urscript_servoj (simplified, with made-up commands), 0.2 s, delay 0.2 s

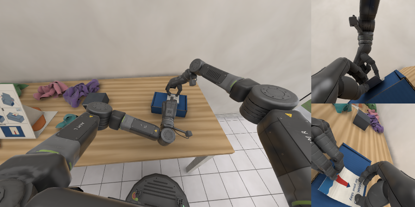R joints 89 11 -95 45 123 -61 -60, 612 -12 892, 0 0 -100, 12 99 0, 28, tips 15 25 124, 24 68 125, 6 68 125, -9 41 66, -21 39 59. L joints 67 16 -106 103 -36 -95 105, 527 -12 898, 86 -1 -51, -51 1 -86, 0, tips 15 -42 124, 23 -53 125, 6 -53 125, -10 -42 56, -22 -42 51. Torso joints 271. Base. Head 10 45. Camera 103 14 1359, 66 12 -75, 17 -99 -1
right: servoj([1.5615, 0.1928, -1.6654, 0.7767, 2.1528, -1.0673, -1.0452])
right: rq_move(181)
right: set_thumb([0.015, 0.025, 0.124])
right: set_index([0.024, 0.068, 0.125])
right: set_middle([0.006, 0.068, 0.125])
right: set_ring([-0.009, 0.041, 0.066])
right: set_little([-0.021, 0.039, 0.059])
left: servoj([1.1648, 0.2805, -1.8543, 1.7900, -0.6352, -1.6611, 1.8307])
left: rq_move(255)
left: set_thumb([0.015, -0.042, 0.124])
left: set_index([0.023, -0.053, 0.125])
left: set_middle([0.006, -0.053, 0.125])
left: set_ring([-0.010, -0.042, 0.056])
left: set_little([-0.022, -0.042, 0.051])
set_torso([0.271])
set_base([0.000, 0.000, 0.0000])
set_head([0.1678, 0.7813])

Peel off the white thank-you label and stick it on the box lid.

right: servoj([1.5344, 0.1800, -1.6590, 0.7524, 2.1437, -1.0563, -1.0646])
right: rq_move(183)
right: set_thumb([0.015, 0.026, 0.124])
right: set_little([-0.021, 0.039, 0.060])
left: servoj([1.1650, 0.2808, -1.8537, 1.7870, -0.6339, -1.6577, 1.8324])
left: set_thumb([0.016, -0.054, 0.120])
left: set_index([0.022, -0.047, 0.123])
left: set_middle([0.006, -0.047, 0.122])
set_base([0.000, 0.000, -0.0005])
set_head([0.1654, 0.7800])
